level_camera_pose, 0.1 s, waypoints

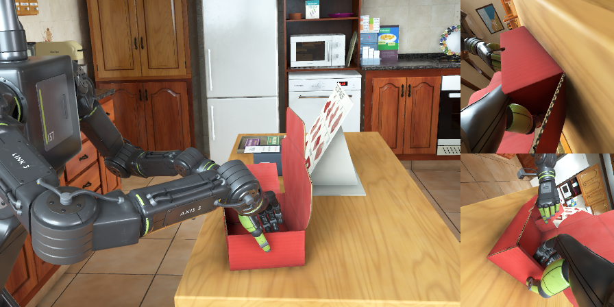R 52 455 980, 36 92 15, -2 -15 99, 34, tips 15 22 124, 21 71 125, 4 71 125, -12 72 122, -27 74 109. L 63 461 1204, 93 36 8, -8 -1 100, 0, tips 16 -40 124, 17 -51 126, 6 -45 63, -10 -43 56, -22 -42 51. Base. Camera 518, -1 27 96, 100 4 0
R513614495536592515498485599034t500500500i500500500m500500500r500500500l500500500 L516615551593536508492499600000t500500500i500500500m500500500r500500500l500500500 B500500500

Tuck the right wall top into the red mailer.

R513618495542590510497490599033i500499500r500500499 L516617551594533507493499600000t507467483i508534480l501500500 B500500499
